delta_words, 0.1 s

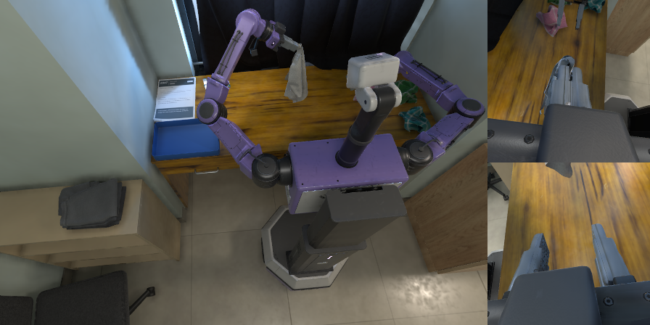R 447 979 925, -88 47 -6, -7 0 100, 50. L 159 748 901, 82 57 7, 9 0 -100, 2. Base. Camera 1179, -4 88 47, 100 4 0

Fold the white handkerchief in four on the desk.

R right 2 down 10 near 1 ccw 1 L left 1 up 1 near 1 tipaway 0 close 2 B500500500
